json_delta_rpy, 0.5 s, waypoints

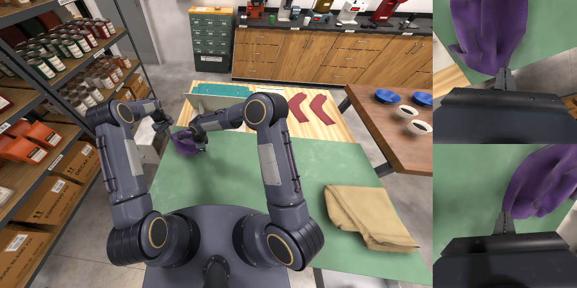R 477 99 909, 5 11 -99, 96 26 8, 2. L 602 292 892, -3 -11 -99, -82 58 -4, 2. Base. Head 0 55. Camera 47 2 1589, 57 0 -82, 0 -100 0

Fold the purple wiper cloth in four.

{"right": {"position": {"x": 2.2, "y": -43.4, "z": 50.8}, "rotation": {"roll": 6.2, "pitch": -0.3, "yaw": -4.0}, "grip": 0.04}, "left": {"position": {"x": -14.3, "y": -30.9, "z": 58.8}, "rotation": {"roll": -4.6, "pitch": 4.4, "yaw": 5.8}, "grip": 0.00}}
